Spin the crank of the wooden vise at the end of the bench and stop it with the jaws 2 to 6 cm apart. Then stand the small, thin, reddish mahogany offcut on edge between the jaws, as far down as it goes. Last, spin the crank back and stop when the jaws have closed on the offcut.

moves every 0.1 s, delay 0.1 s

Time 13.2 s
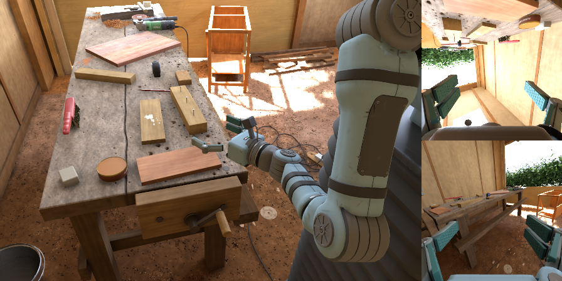C537 R662636469418507558558511581120e704595389 L500619418428507569430496428120e552597322

hold
R500502500 L500503500
R500509500e500509500 L500509500e500509500
R500517500e500518500 L500517500e500518500
R500525500e499524501 L500525500e500524500
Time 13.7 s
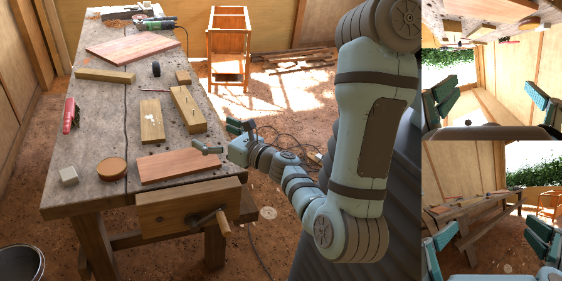C537 R662641469418507557558511581120e704599390 L500623418428507569430496428120e552600322

R500526500e498524502 L500525500e501523501
R500523500e499522501 L500522500e500521500
R500521500e500521500 L500522500e500521500
R500518500e502519499 L500519500e499520499
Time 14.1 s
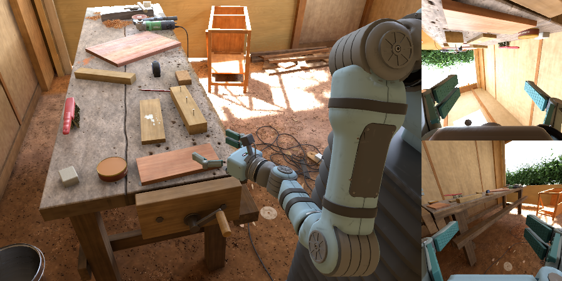C537 R662651469418507557558511581120e703609390 L500633418428507569430496428120e552610322

R500517500e503519498 L500517499e499520499
R500511500e505515496 L500511499e498516497
L500504500
hold
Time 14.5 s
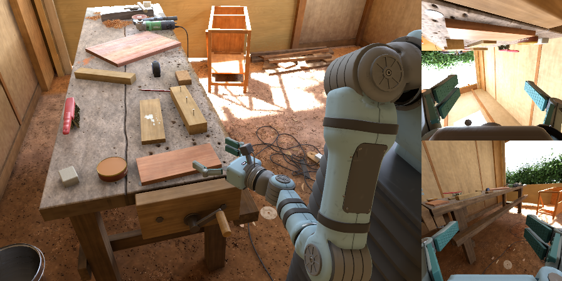C537 R662656469418507558558511581120e705615389 L500638418428507569430496428120e552617321

hold
R500501500
hold
L499501498502498498500
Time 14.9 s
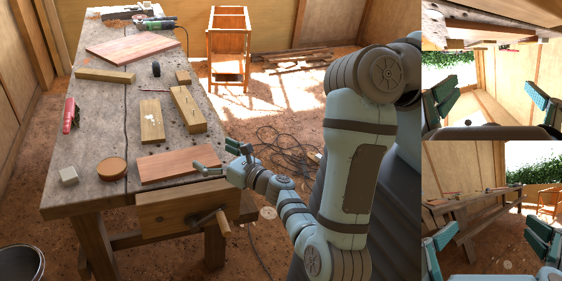C537 R662656469418507557558511581120e704614389 L500638418428507569430496428120e552616321

L498503495505495494500
L497505492508492490500
L499506491509490488500
L501506491510489488496
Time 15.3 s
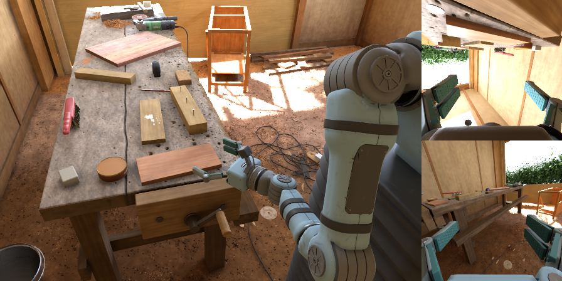C537 R662656469418507557558511581120e704614389 L500640415422510562439512422120e556617322

L501506491510489488500
L502506492509489488493
L502506492509489489500
L501506492509489489495
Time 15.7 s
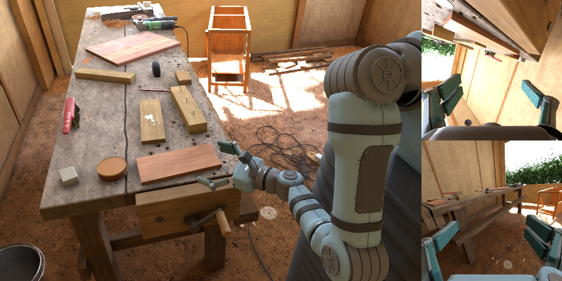C537 R662656469418507558558511581120e704614389 L500642411415516551457534417111e562619325

L501506492509489489500
L501506492509489489496
L500506492509488489500
L499506493509488489495
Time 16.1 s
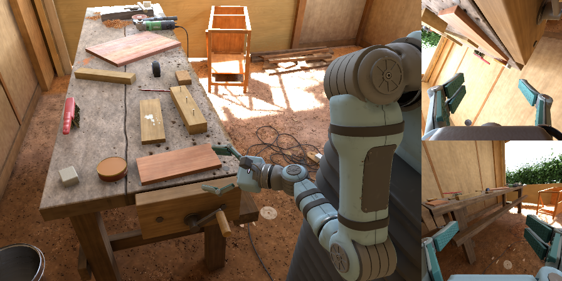C537 R662656469418507558558511581120e704614389 L501645408411524539478551417103e566620328

L499507493508489489500
L499507493509489490495
L499507493509489490500
L498507493509488489495
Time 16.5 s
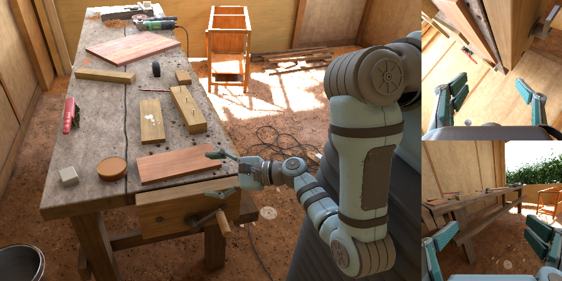C537 R662656469418507557558511581120e704614389 L500648405410534528500564423093e567621331

L498507494509488489500
L499508494509489490495
L499508493509489490500
L500508493510489490496
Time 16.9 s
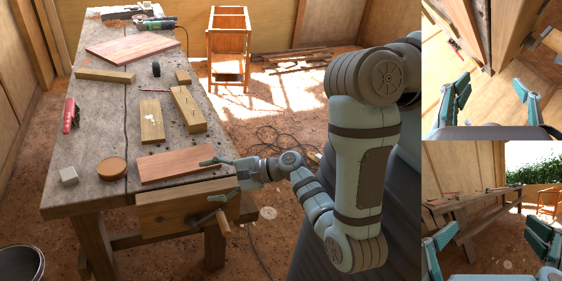C537 R662656469418507557558511581120e704614389 L500651402412545518524572435083e565622333

L502507494510489490500
L504507494510488490495
L505508493510488490500
L507509492510488490495
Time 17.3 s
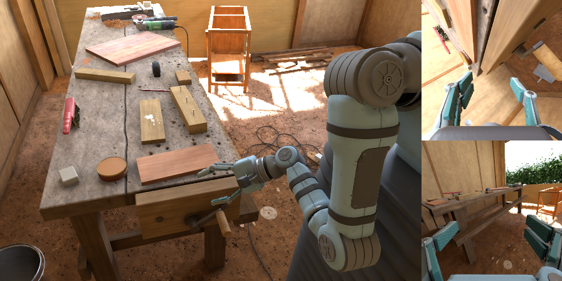C537 R662656469418507557558511581120e704615389 L501655399417555511544576452075e563623334

L509508493510489490500
L512508493510489490496
L513508492510488491500
L515508492510488491496
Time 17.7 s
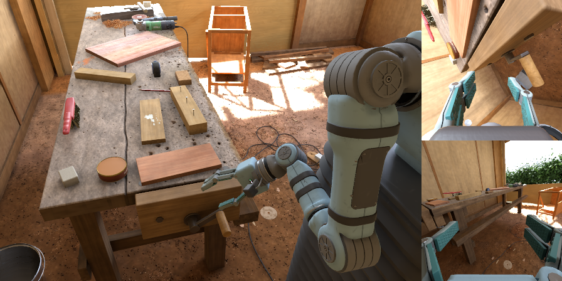C537 R662656469418507557558511581120e704615389 L506658396424565507562574473066e564622333

L517508493510488491500
L518507493510488491500
L519507493510487491500
L520507493509487491500
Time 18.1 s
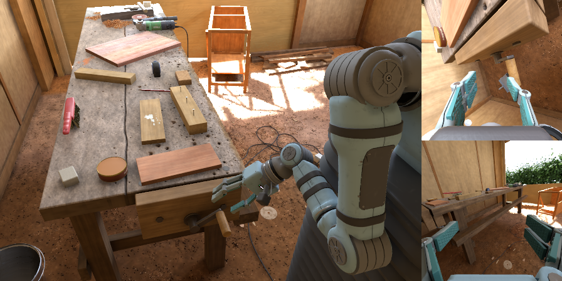C537 R662656469418507557558511581120e704615389 L514661392433574504574567497062e569622332

L521506493509487492500
L519507493508488493497
L510511495506491495500
L501513498504494497500
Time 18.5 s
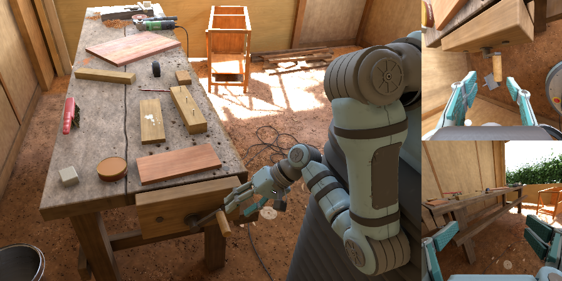C537 R662656469418507558558511581120e704615389 L521665390440580502579559518059e574620331

L495512499
L494509500
L497505500
L499501500
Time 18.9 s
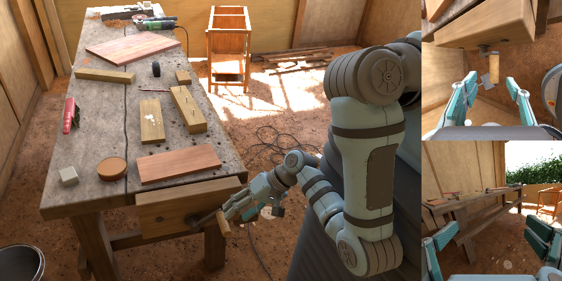C537 R662656469418507557558511581120e704615389 L519669390440580502579558521059e570621331

hold
hold
L491513500500500499493
L483526500500500499487
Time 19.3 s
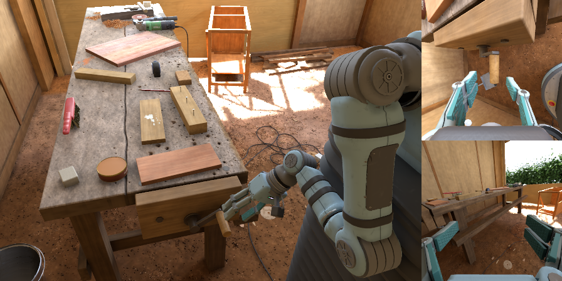C537 R662656469418507557558511581120e704614389 L518671390441581502579557521059e567621331

L481527500
L485522500500500500485
L490515500
L495508500
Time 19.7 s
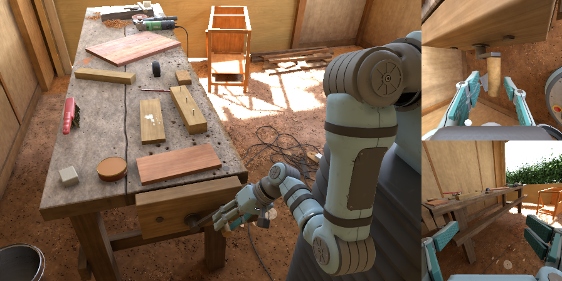C537 R662656469418507557558511581120e704615389 L511681390441581501579558521044e559622332

L498503500
L499501500
hold
L500500500500500500475
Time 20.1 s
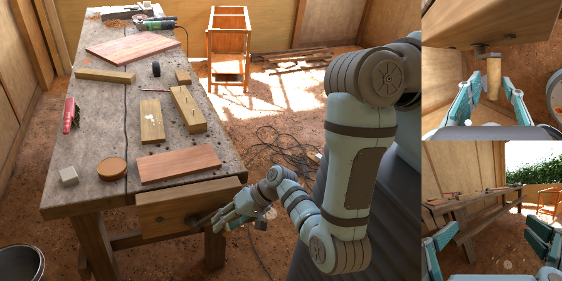C537 R662656469418507557558511581120e704615389 L511682390441581502579557521044e558622332

hold
hold
hold
hold
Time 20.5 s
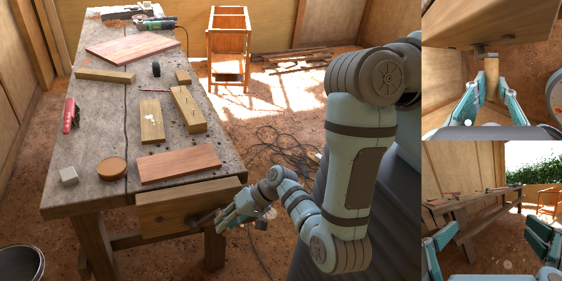C537 R662656469418507557558511581120e704615389 L511682390441581502579557521025e558622332

hold
L493491498500500500492
L486482496
L477477493
L470477491
